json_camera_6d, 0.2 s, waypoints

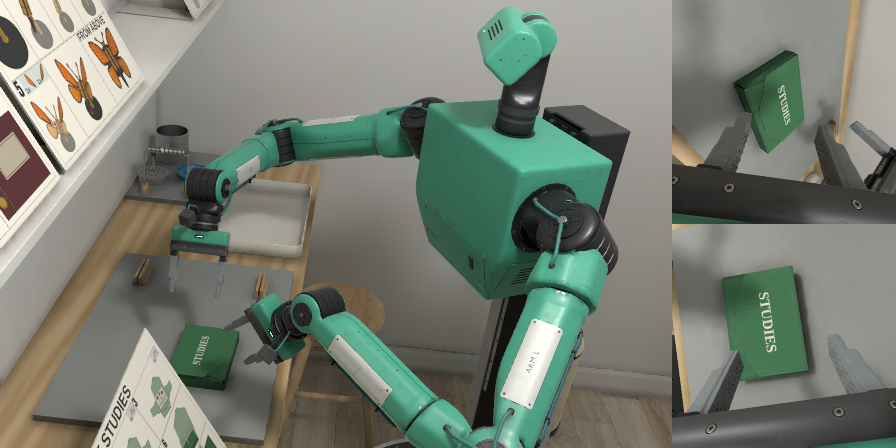R -284 130 1558, -12 99 1, -99 -12 0, 80. L -174 218 1427, -69 36 63, -51 -86 -7, 60. Base. Camera 1840, 10 -87 -48
{"right": {"position": [-0.284, 0.130, 1.558], "rotation": [0.000, 0.011, -1.000, -0.993, -0.122, -0.001], "gripper": 0.080}, "left": {"position": [-0.174, 0.218, 1.427], "rotation": [-0.515, 0.365, -0.775, -0.505, -0.860, -0.070], "gripper": 0.060}, "base": [0.000, 0.000, 0.000]}

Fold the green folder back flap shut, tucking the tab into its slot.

{"done": true}
